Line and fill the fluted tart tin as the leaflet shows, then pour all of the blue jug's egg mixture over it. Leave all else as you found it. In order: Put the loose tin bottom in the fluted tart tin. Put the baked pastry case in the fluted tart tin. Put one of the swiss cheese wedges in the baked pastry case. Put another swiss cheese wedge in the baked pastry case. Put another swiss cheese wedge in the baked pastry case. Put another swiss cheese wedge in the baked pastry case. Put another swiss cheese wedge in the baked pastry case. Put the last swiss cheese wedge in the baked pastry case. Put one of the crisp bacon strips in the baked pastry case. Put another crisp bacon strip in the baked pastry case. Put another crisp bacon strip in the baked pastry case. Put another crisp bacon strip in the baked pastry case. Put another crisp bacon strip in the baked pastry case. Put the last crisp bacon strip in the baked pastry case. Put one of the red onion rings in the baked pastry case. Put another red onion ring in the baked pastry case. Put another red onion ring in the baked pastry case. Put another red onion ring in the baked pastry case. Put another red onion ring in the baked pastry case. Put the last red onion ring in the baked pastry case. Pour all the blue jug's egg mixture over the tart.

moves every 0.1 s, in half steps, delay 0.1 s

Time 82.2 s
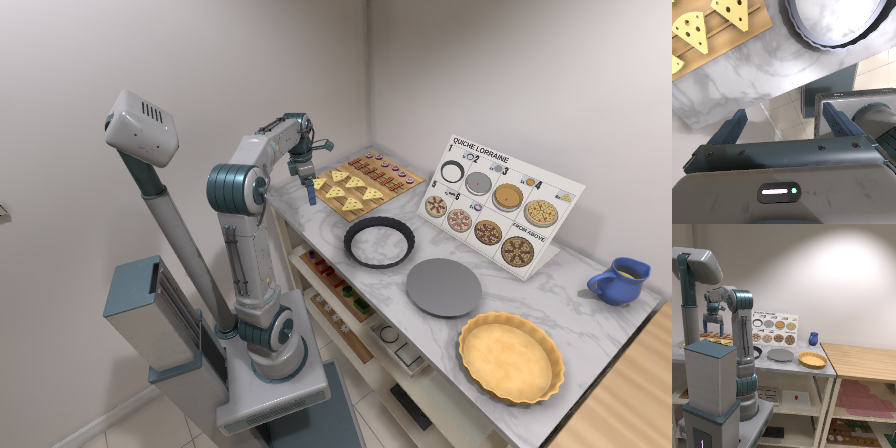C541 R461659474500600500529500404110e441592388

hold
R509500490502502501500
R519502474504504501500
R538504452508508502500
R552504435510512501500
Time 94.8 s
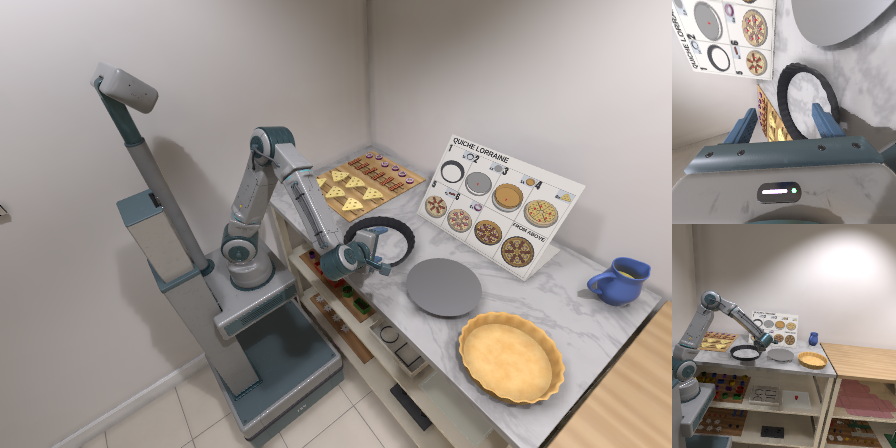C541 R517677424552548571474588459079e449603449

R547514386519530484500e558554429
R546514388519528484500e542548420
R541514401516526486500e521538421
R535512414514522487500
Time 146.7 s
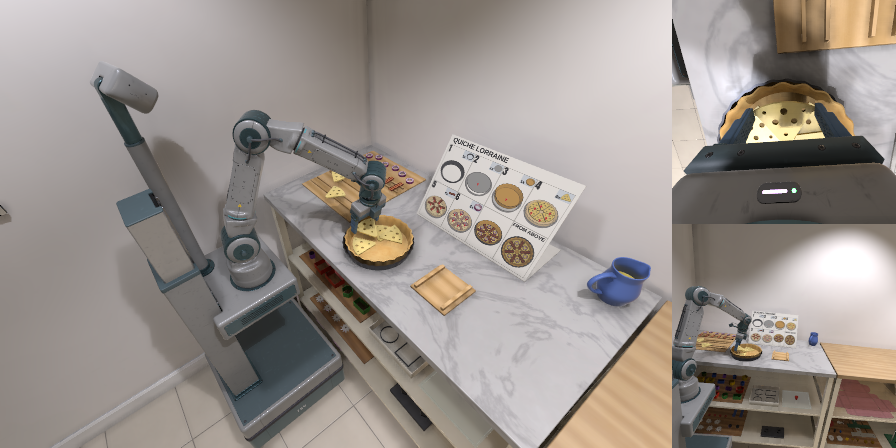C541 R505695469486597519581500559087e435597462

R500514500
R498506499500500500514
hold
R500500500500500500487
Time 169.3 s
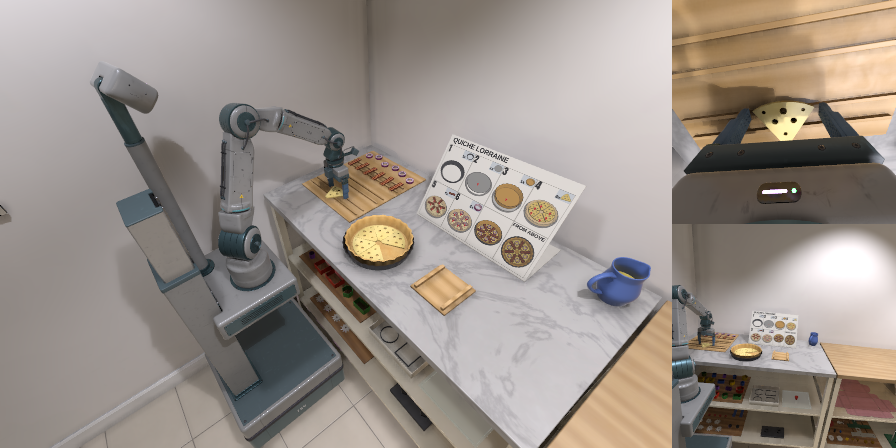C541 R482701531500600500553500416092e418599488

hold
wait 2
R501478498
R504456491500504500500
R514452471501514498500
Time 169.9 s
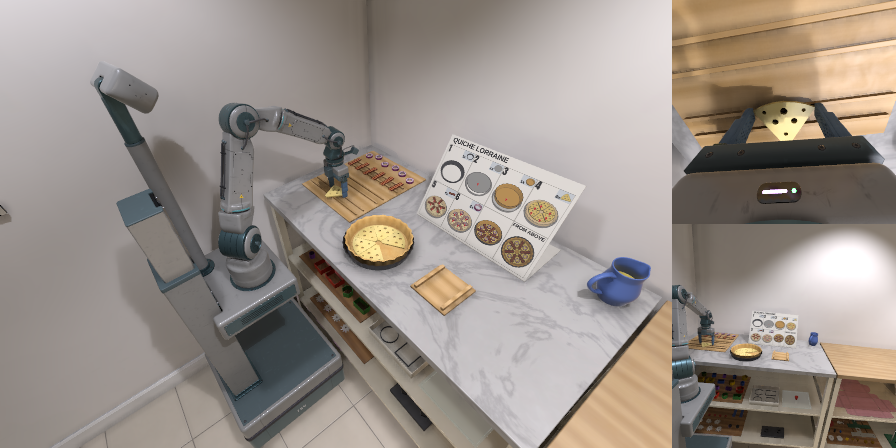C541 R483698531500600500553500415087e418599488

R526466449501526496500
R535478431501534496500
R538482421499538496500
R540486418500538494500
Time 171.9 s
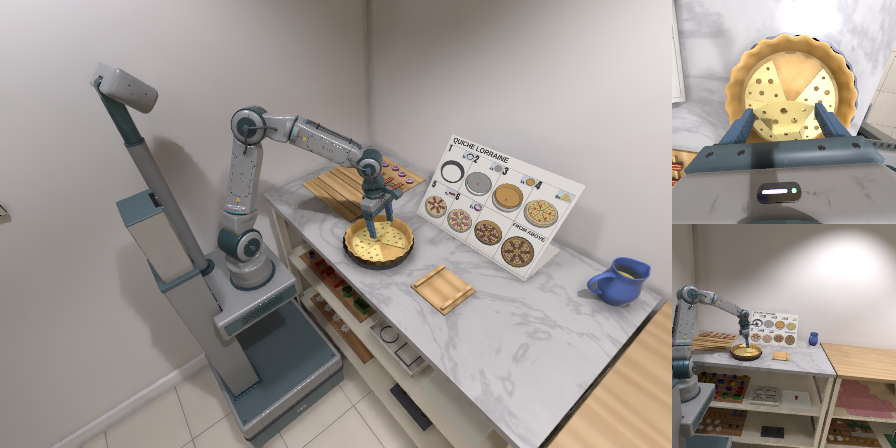C541 R520687453513598487433499425087e430598476

R530502435497530495500
R521502454497522497500
R514500471499514498500
R506500485
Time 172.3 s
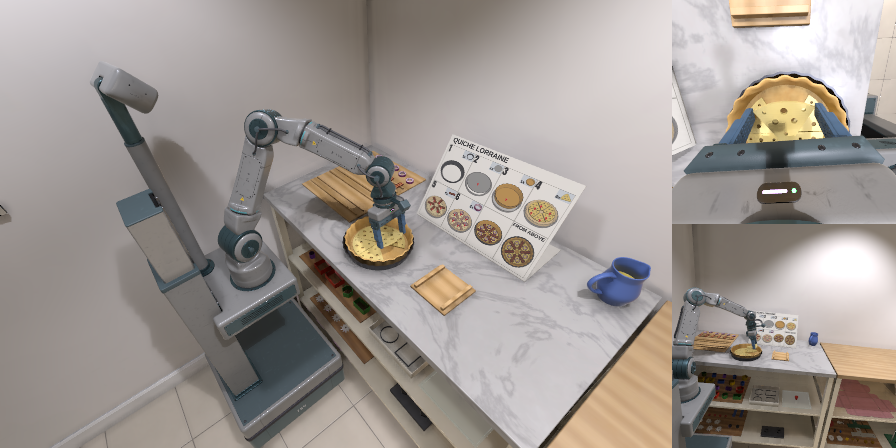C541 R525688441512598482421499439087e438602478

hold
hold
R500500500
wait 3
R502518499500502500500
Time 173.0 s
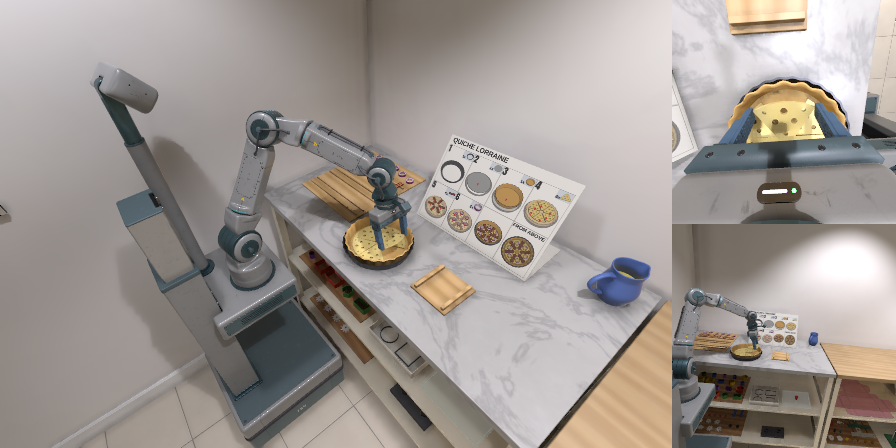C541 R526687440513598482420500440087e439602478

R503536497502502501500
R502546499501502502500
R501542498e522516510
R500534500e518514511
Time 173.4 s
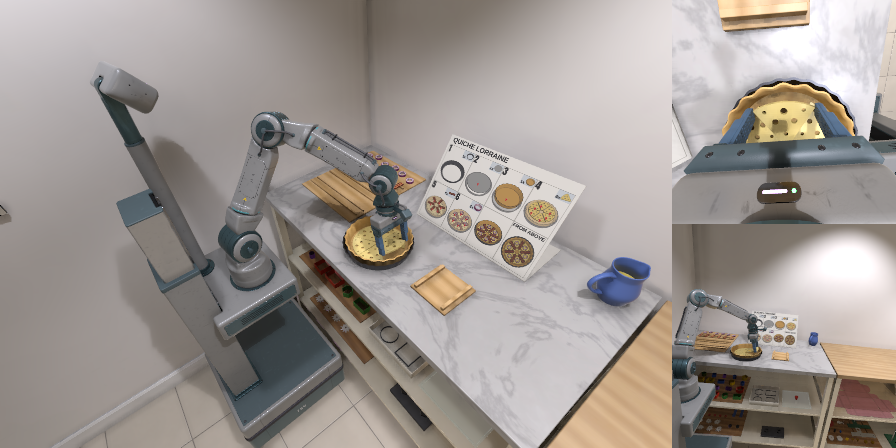C541 R526694440511598483419499441087e442604479

R500526500502500501500
R500514500
R500506500500500500514
R500502500500500500503
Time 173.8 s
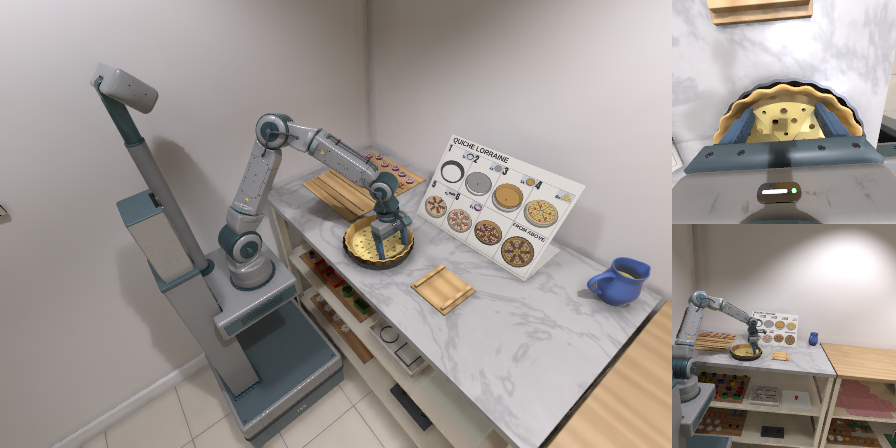C541 R526699439511598484419499441087e445606480

hold
hold
hold
hold
hold
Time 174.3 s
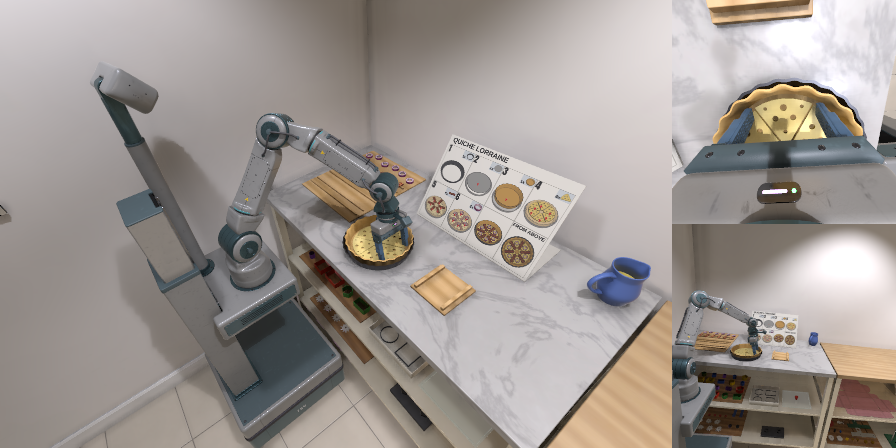C541 R526699439511598484419499441090e445606480

hold
R499498502505500503500
R499496504511500507460
R497496505517500513460
R496496507521500514460
R496502507517500513478
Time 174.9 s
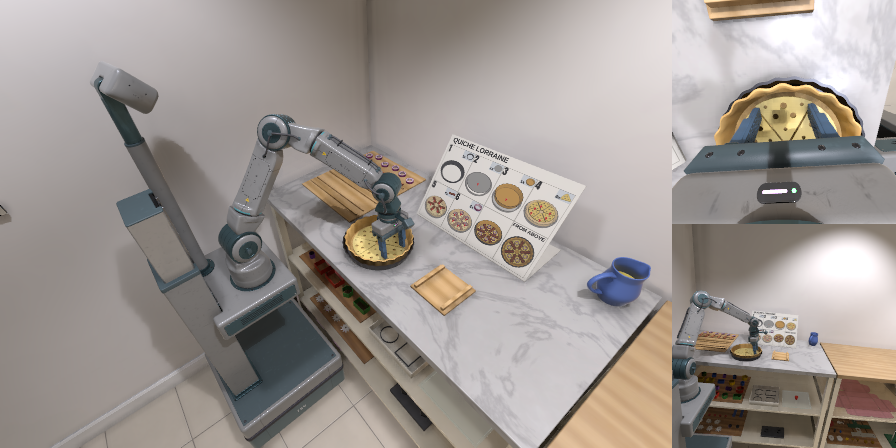C541 R526699440507599490419499441052e447606478

R498508506513500507500
R498514506507500504500
R499514502
R500510500
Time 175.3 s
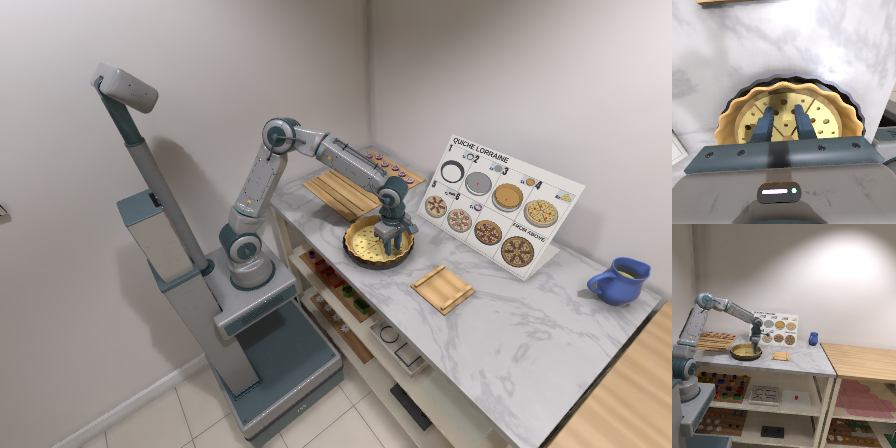C541 R526700441500600500419500442030e451607475

hold
hold
hold
hold
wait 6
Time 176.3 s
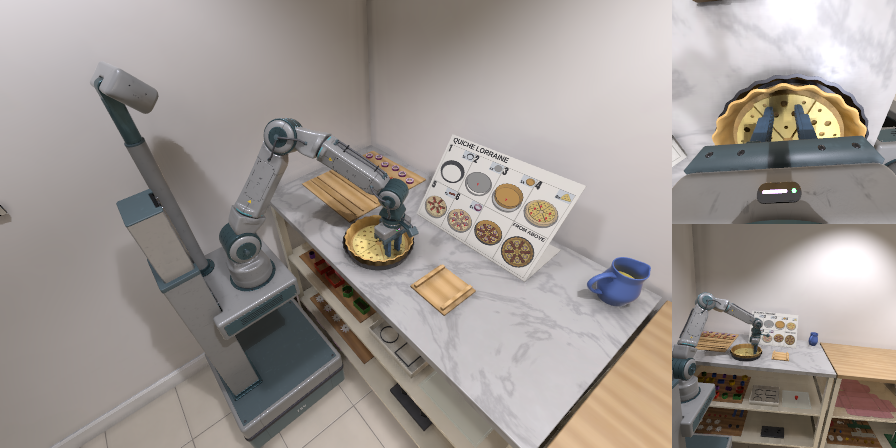C541 R526701441500600500419500442030e451608475

R498502501
R498500501
R497500503
hold
hold
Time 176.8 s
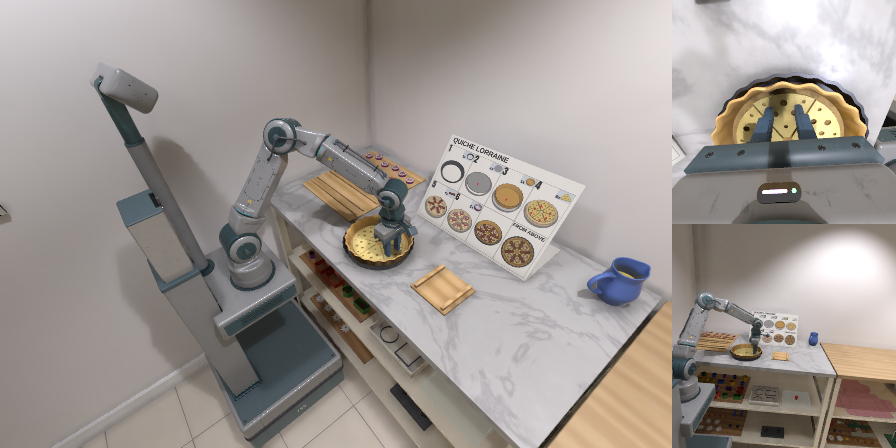C541 R525701442500600500419500442030e451608475

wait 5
R500502500
hold
hold
R499500502
R498502501
R497502503
hold
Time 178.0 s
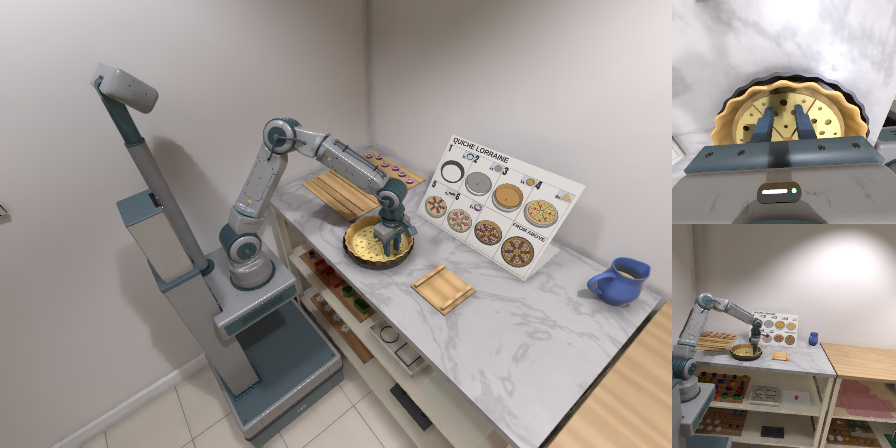C541 R525702442500600500419500442029e451607475

hold
R499500502
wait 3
R499478502
R498454508500498500500
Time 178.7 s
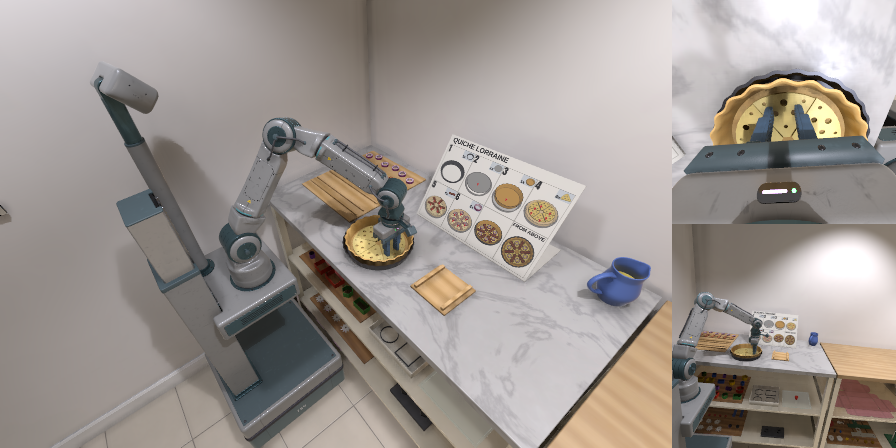C541 R525701442500600500419500442030e450607475

R497444528500490500500
R496452555500480500504
R496468586500470500500
R493480604500464500500
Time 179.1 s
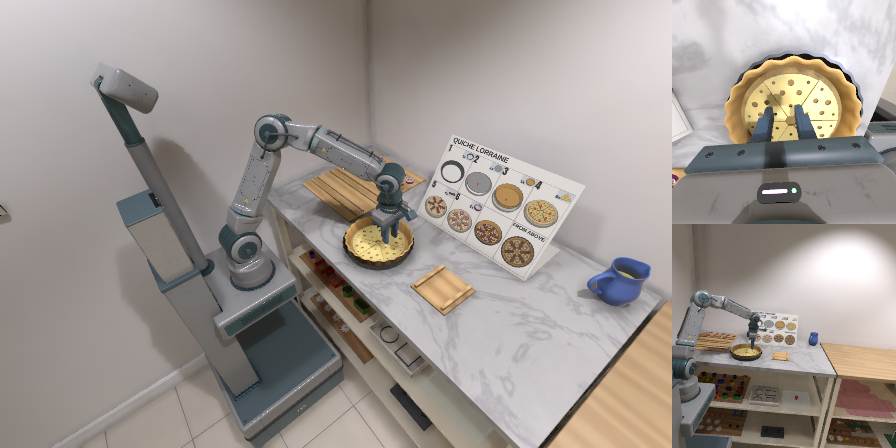C541 R524691450500600500424500435034e445604475

R493488614500460500500
R493490614499458502500
R493490614500458500500
R492490616500460500500
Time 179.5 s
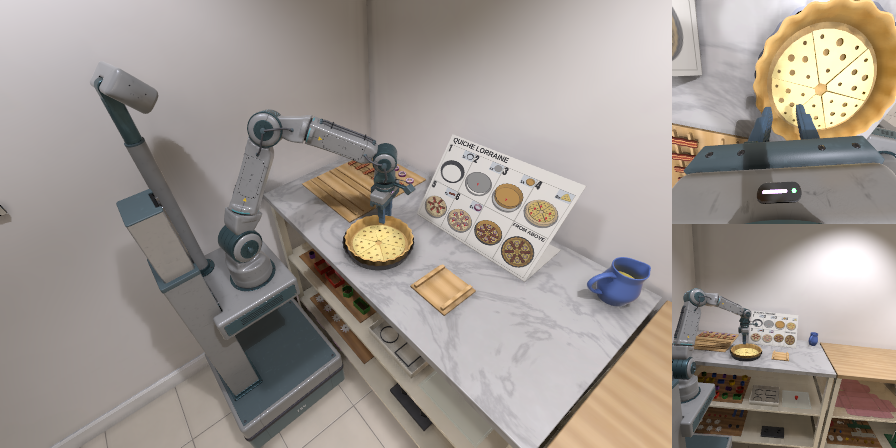C541 R523689472500600499445499416034e439602479

R492490616500460500500
R492492616500460500500
R494496614502458501500e497514536
R492496616502458501500
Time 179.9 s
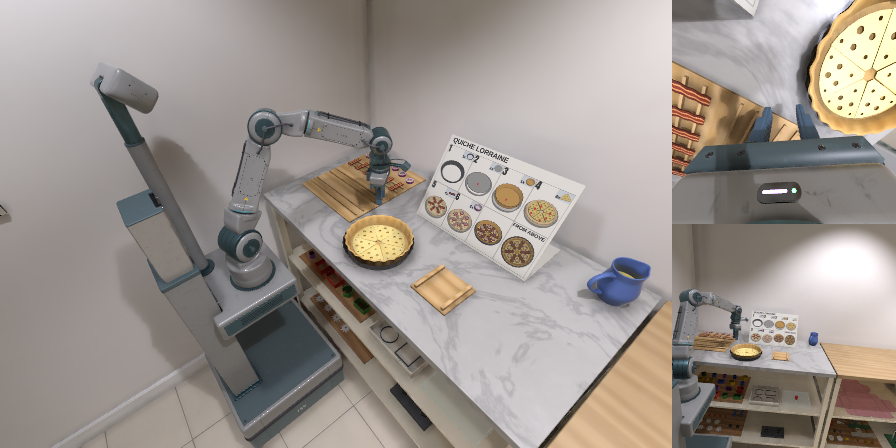C541 R521687496500600499471499404034e437603484

R492500616500460500500
R492500616500460500500
R492504616500460500500
R494504616500458500500
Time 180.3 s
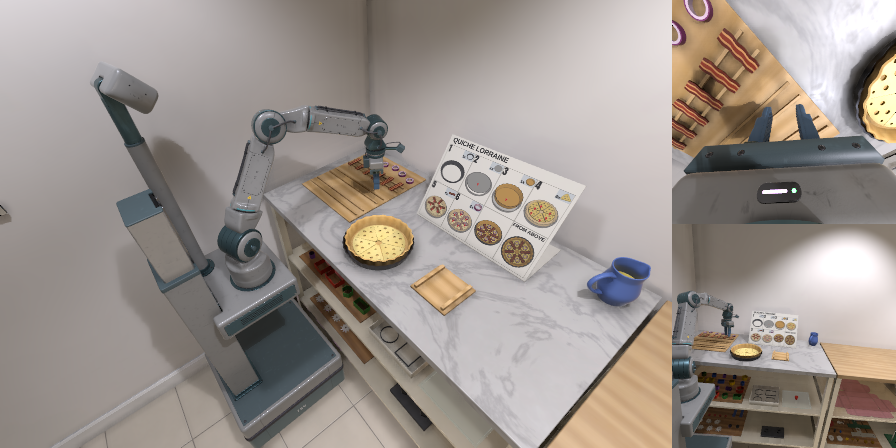C541 R520687519500600499499499400034e437607492

R492506616502458501500
R494506616502460501500
R494508614502460499500
R493508612501462498500
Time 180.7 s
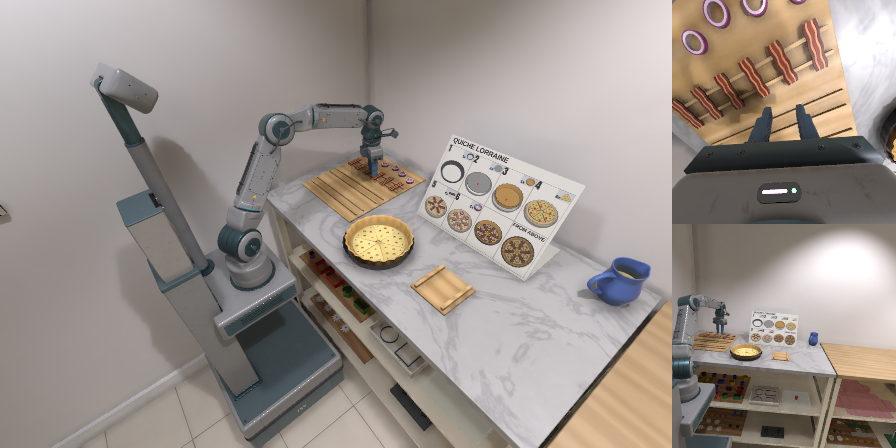C541 R518688543500600499528500404034e441614501

R493506597500466500500
R495504581500470500500
R497504559502478501500
R498502539502486501500
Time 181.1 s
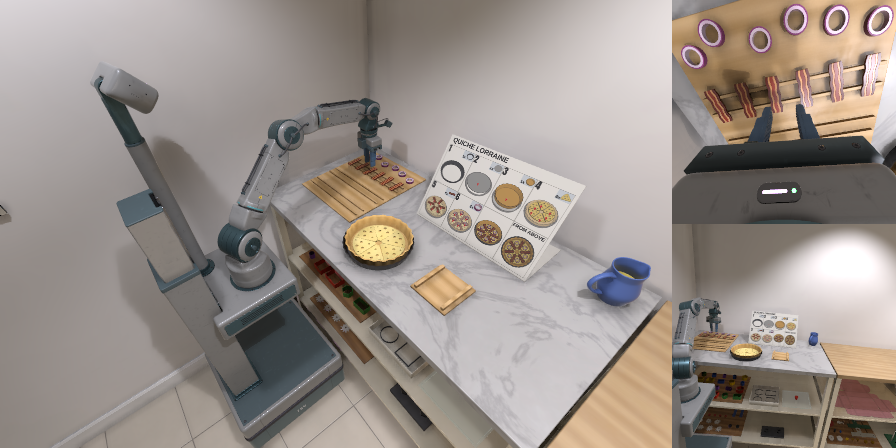C541 R517689562500600499549499413034e445623509

R499500518
R500500506
hold
hold
hold
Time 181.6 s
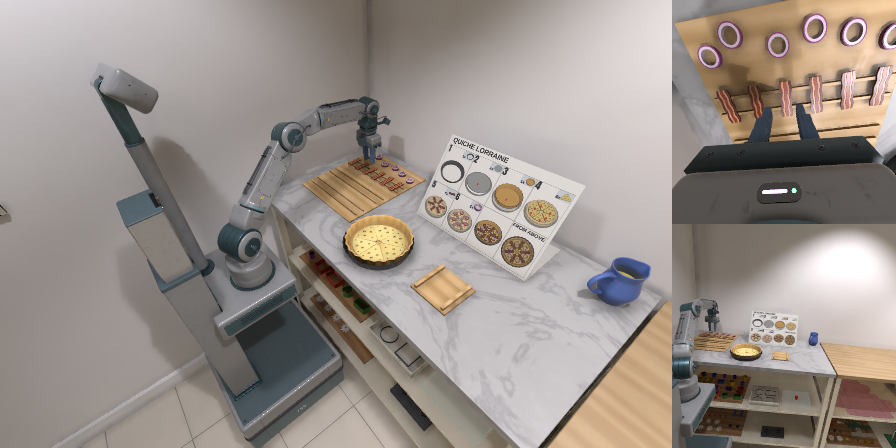C541 R517690565500600500553500415034e447627511

R501518498
R503536497
R503548497
R501544496501502498500
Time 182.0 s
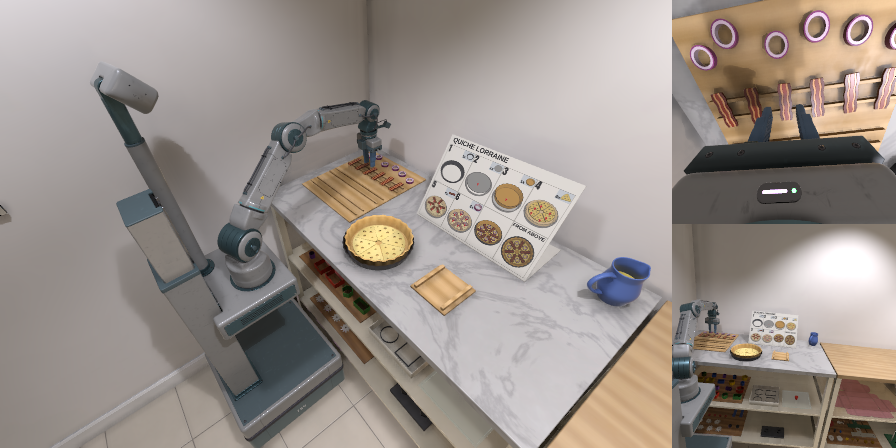C541 R517694565499600500553500415034e447627512

R501536496
R501526498
R500514500
R500506500
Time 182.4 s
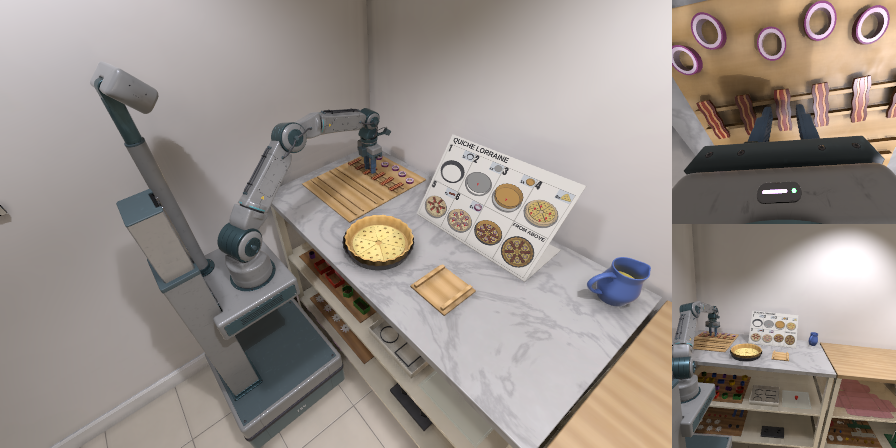C541 R517701564500600500552500415034e447627512

R500500500
R501500498500500500485
hold
R500500500
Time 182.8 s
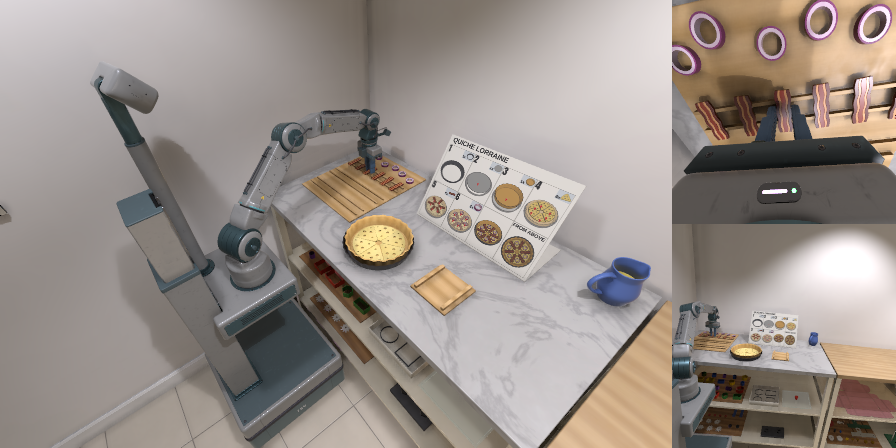C541 R517701564500600500552500415021e447628512

hold
R500500500500500500497
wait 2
R501476496e495498503
R501456488500502500500e493488496
R503452459500510500500
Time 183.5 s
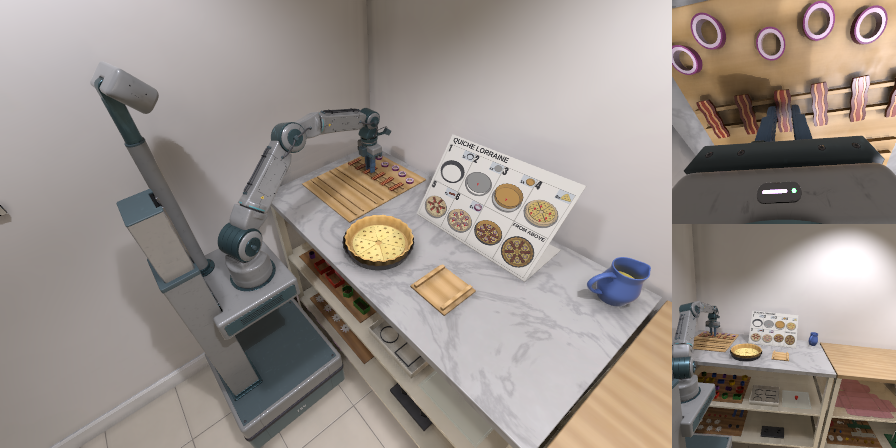C541 R517699564500600500552500414021e446627512

R507466427499518502500
R510478401499524502500
R511484389500526500500
R510488383500528500500
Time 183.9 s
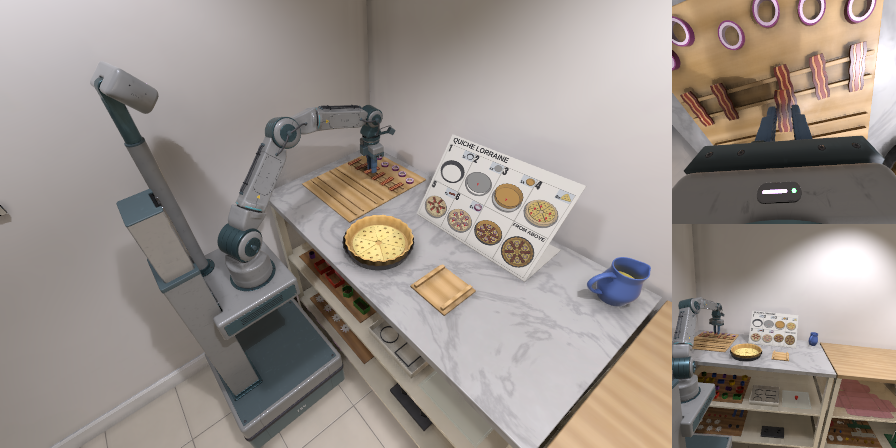C541 R519692549500600500541500409021e444620506

R510488383500528500500
R512490385500528500500
R510490385498528499500
R512494383498528501500
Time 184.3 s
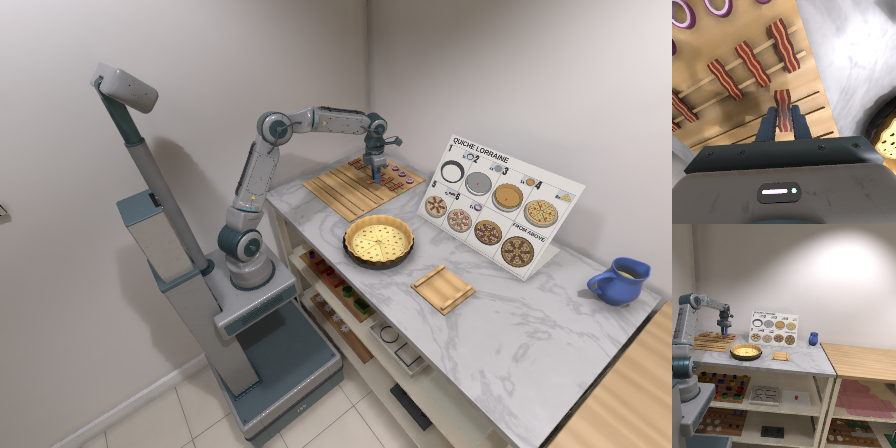C541 R521690526500600500522500402021e440611496

R510496383499528502500
R510498383500528500500
R510498383500528500500
R512500385500528500500e501490471
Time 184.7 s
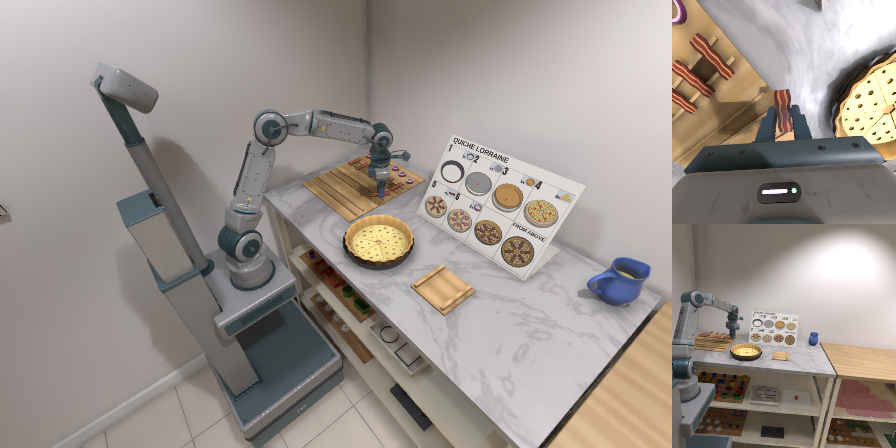C541 R523689502500600500503500400021e439606487

R512502385500528500500
R512502385500528500500
R510504383498528499500
R512508383498528501500
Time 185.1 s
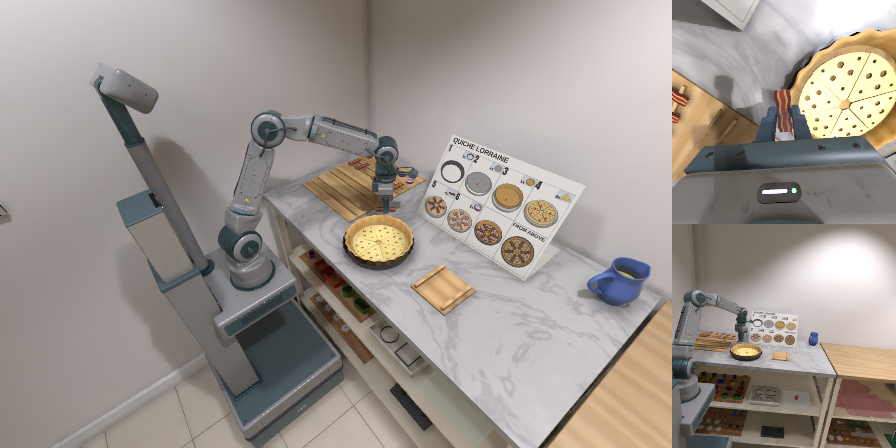C541 R525689478500600500483500401021e440604481

R511508387500526500500
R511506395500524500500
R508506409500522500500
R505504433498516499500
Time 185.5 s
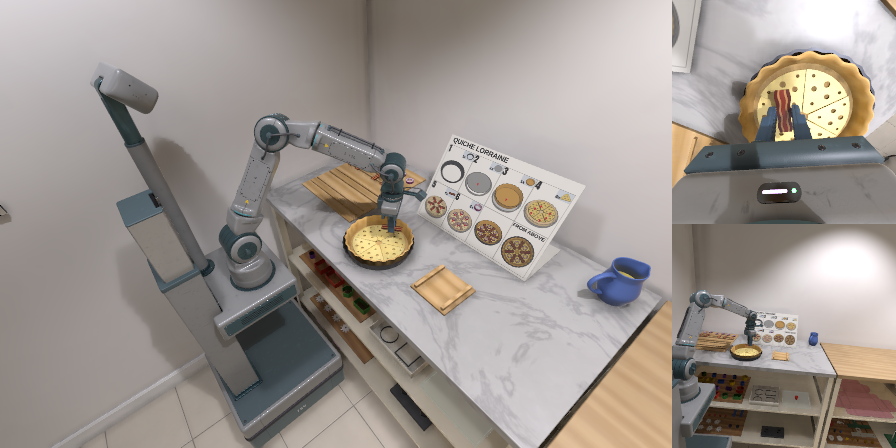C541 R528691456500600500466500406021e445604475

R505502456498512499500
R503500480
hold
R500500500
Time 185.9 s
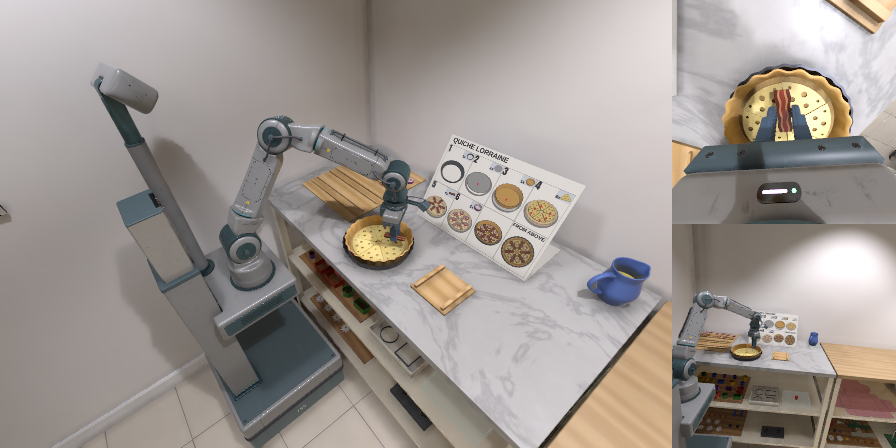C541 R528691448500600499459500409021e447605472

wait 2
R500516500
R500532500
R500540500
R500536500
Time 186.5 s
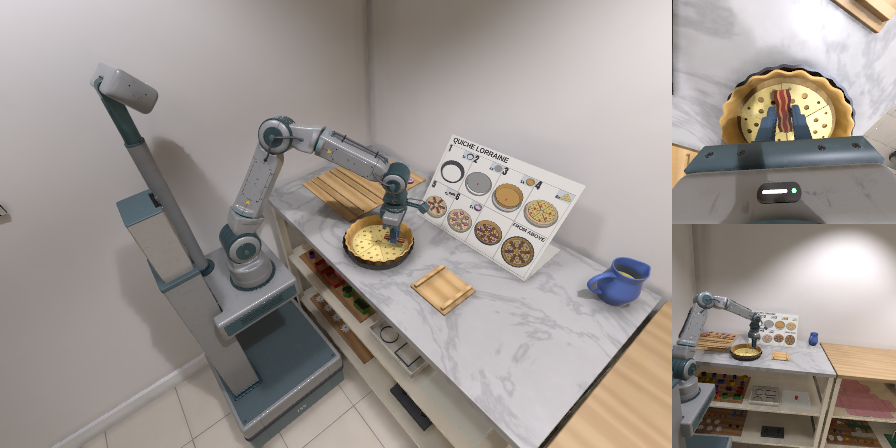C541 R528694448500600499459499409021e448606473

R500528500
R501524498
hold
R500504500502500501505
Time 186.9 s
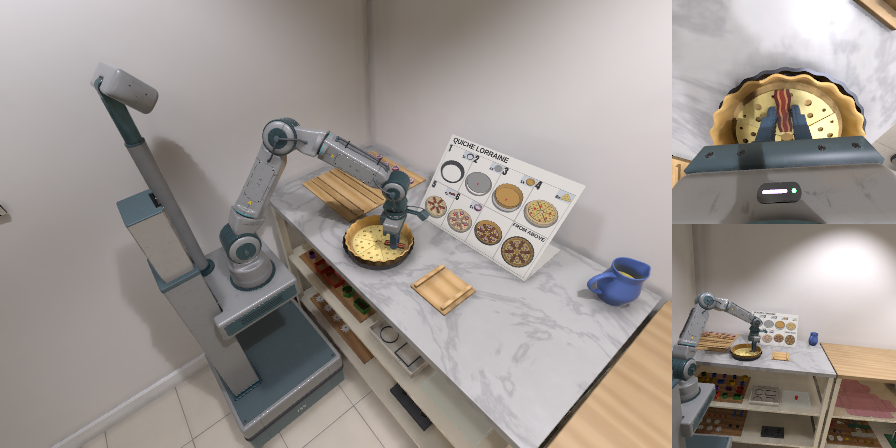C541 R528701448500600499459499409021e451607473

hold
R500500500
hold
hold
hold
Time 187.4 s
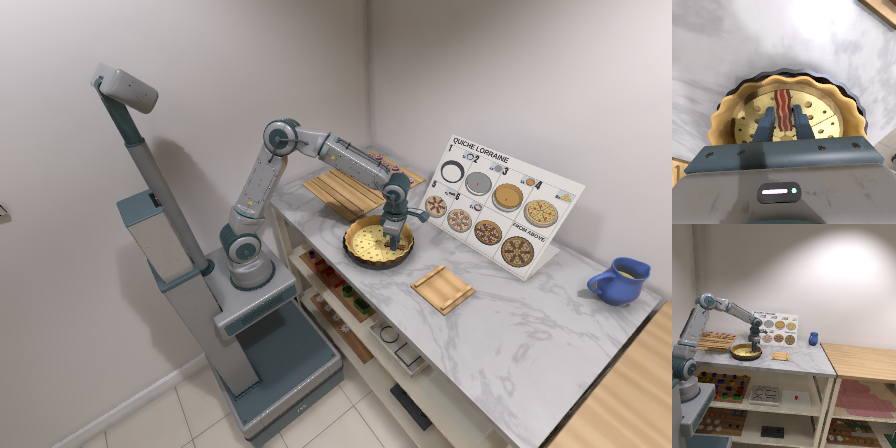C541 R528701448500600500459500409026e451607473

R499476502
R500454506
R504442524500492500500e480488507
R507448545500484500508
R511462575500472500500
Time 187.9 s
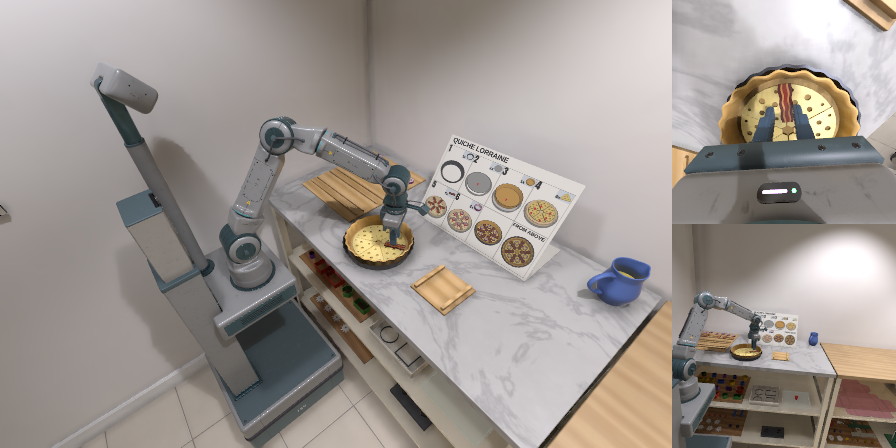C541 R529694450500600500461500408026e449606473

R514476595500466500500
R517488608500462500500
R516492612500460500500
R516492610500460500500
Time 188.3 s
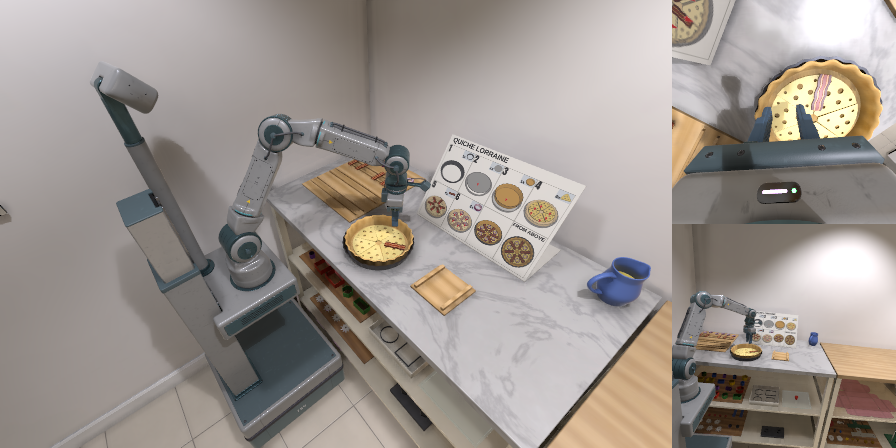C541 R531688468500600500481500402034e447606477

R516494612500460500500
R518498612500460500500
R516498612501460498500
R516502610500462500500
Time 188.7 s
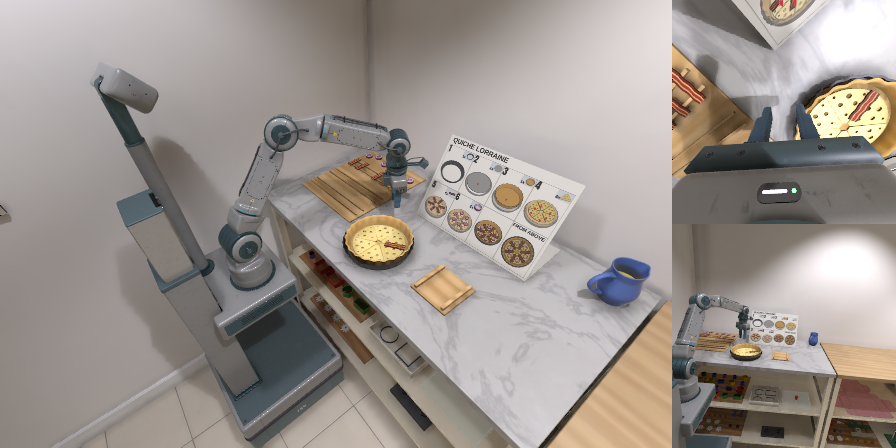C541 R535687490500600500509500400034e448609484

R516504610500462500500
R516508612500462500500
R515510607501462498500
R514510595502466499500
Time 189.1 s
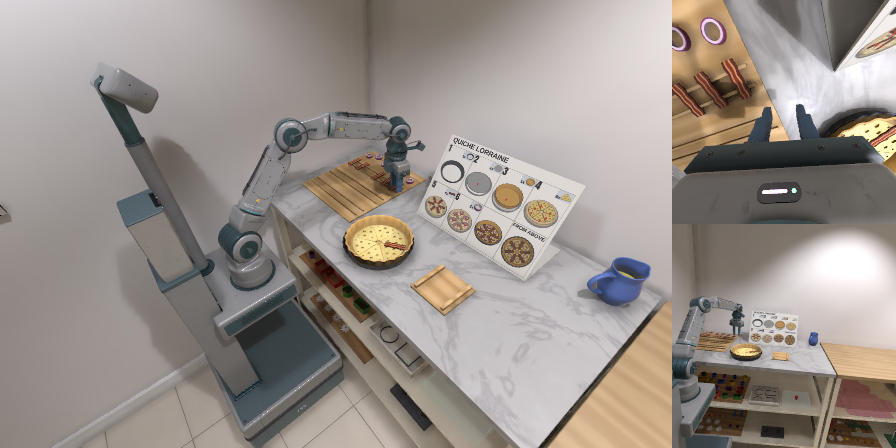C541 R538688513500600499536499407034e453616491

R512508578502472501500
R510506554500480500500
R505504536500486500500
R502502517
